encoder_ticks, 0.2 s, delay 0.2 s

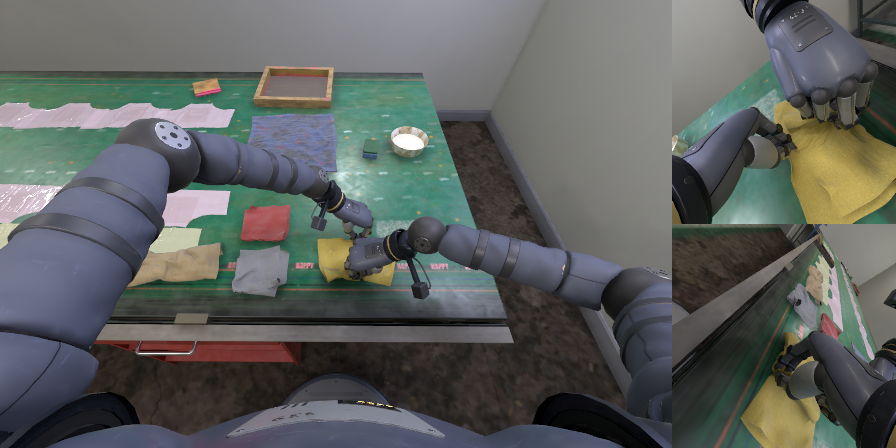R joints 45 43 -79 106 72 -43 -39, 413 -60 866, 12 4 -99, -1 100 4, 0, tips 15 40 122, 23 56 126, 5 52 125, -10 43 56, -22 42 51. L joints 85 3 -136 63 -13 31 97, 514 -54 864, -8 -2 -100, 3 100 -2, 0, tips 15 -49 122, 24 -50 125, 5 -46 123, -10 -43 56, -22 -42 51. Torso joints 799. Base. Head 0 55. Camera 120 2 1500, 57 0 -82, 0 -100 0
2563,2539,1153,3251,2863,1562,1603,0,15,40,122,23,56,126,5,52,125,-10,43,56,-22,42,51,3018,2085,505,2766,1903,2399,3156,0,15,-49,122,24,-50,125,5,-46,123,-10,-43,56,-22,-42,51,799,0,0,2048,2048,2674

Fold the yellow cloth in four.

2565,2543,1153,3255,2860,1554,1607,0,17,55,116,21,43,121,5,43,121,-10,43,56,-21,42,51,3016,2093,524,2774,1866,2400,3183,0,17,-62,116,21,-42,122,5,-42,120,-11,-43,56,-22,-42,51,798,0,0,2048,2048,2674
